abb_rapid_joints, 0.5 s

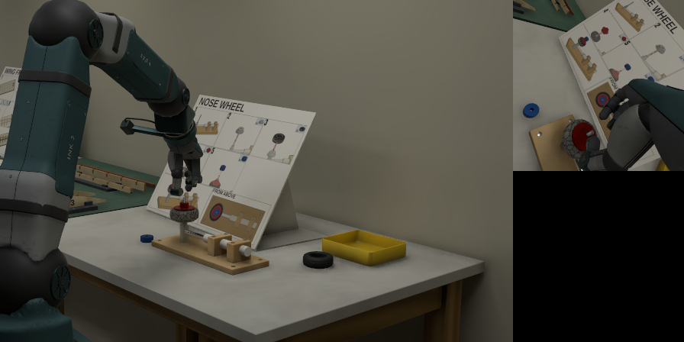R joints -34 14 101 28 0, 523 330 955, 0 0 -100, 83 56 0, 18, tips 16 24 106, 17 70 107, 7 44 75. Torso joints 477. Base. Camera -364 -1057 1314, 60 78 -18, 80 -61 2
MoveAbsJ [-34.0,13.9,101.2,27.9,0.0], vmax, fine, tool0;
g_MoveTo 18.0;
Set_thumb [16.5,23.9,106.0];
Set_index [17.0,69.7,107.3];
Set_middle [6.5,43.9,74.6];
Set_torso [476.5];
Set_base [0.0,0.0,0.0];

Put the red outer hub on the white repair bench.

MoveAbsJ [-33.9,15.3,103.6,24.1,-0.1], vmax, fine, tool0;
g_MoveTo 8.9;
Set_thumb [17.5,29.0,106.0];
Set_index [17.8,61.1,107.4];
Set_middle [6.0,43.9,74.4];
